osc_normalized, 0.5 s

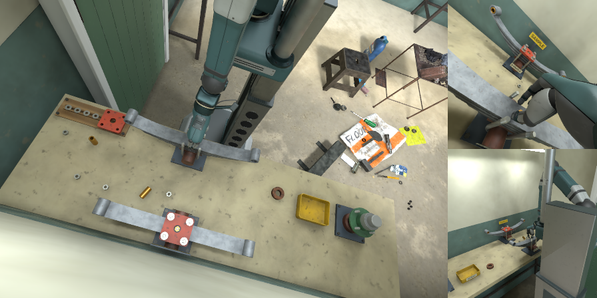R 106 423 135, 0 0 -100, 14 99 0, 9, tips 14 29 125, 16 62 126, 6 43 74. Base. Camera 83 741 866, -10 -41 -91, -95 -24 21

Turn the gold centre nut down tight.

[0.132, 0.024, -0.003, 0.000, -0.003, -0.068, 0.88, 0.000, 0.000, 0.000, 0.000, 0.000, 0.000, 0.000, 0.000, 0.000, 0.000, 0.000, 0.000]
